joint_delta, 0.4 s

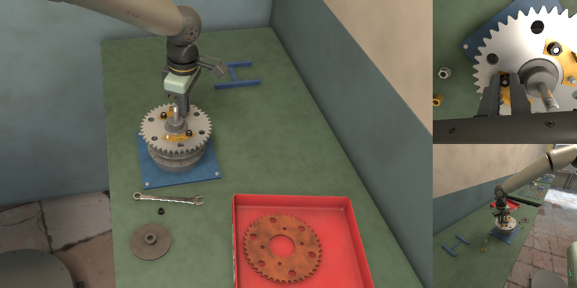R joints 13 39 26 91 -20 55 51, 601 55 121, 0 0 -100, -51 -86 0, 11. Torso joints 536. Camera 487 -669 777, 18 66 -73, 97 -22 4

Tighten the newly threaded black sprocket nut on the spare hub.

R422481386500587486925489
